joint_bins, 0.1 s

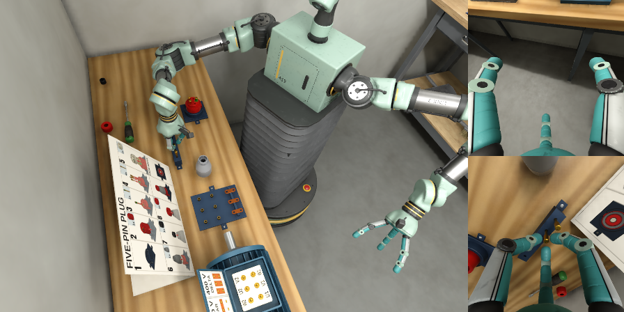R joints 74 33 -66 95 127 -134 125, 526 -182 87, 0 0 -100, 95 -32 0, 17, tips 0 -16 146, 14 8 146, -14 8 146. L joints 43 119 -94 122 -65 -14 -91, 296 575 69, 76 3 -65, 24 -94 24, 142, tips 0 82 147, 71 -41 147, -71 -41 147. Torso joints 307. Base. Camera 849 401 992, -42 -36 -84, -72 70 6

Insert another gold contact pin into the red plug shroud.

128 128 128 128 128 128 128 30 128 128 128 128 128 128 128 128 128 128 128 128 128 128 128 128 255 128 128 128 128 128 128 128 128 128 128 128 128 128
